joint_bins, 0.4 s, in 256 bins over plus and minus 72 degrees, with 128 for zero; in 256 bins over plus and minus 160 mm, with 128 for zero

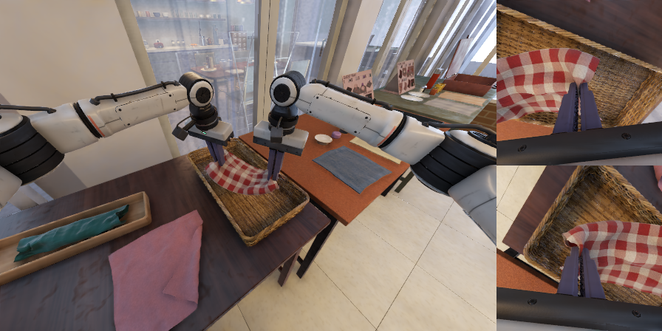R joints 88 19 -76 77 85 -100 84, 528 -78 177, 2 2 -100, 44 90 3, 4. L joints 94 21 -89 71 86 -82 24, 610 98 174, 22 -7 -97, 43 90 3, 5. Torso joints 357. Base. Head 0 40. Camera 155 0 535, 77 0 -64, 0 -100 0

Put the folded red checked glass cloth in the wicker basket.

126 127 128 125 123 132 148 12 124 121 126 118 116 145 106 0 128 128 128 128 128 128
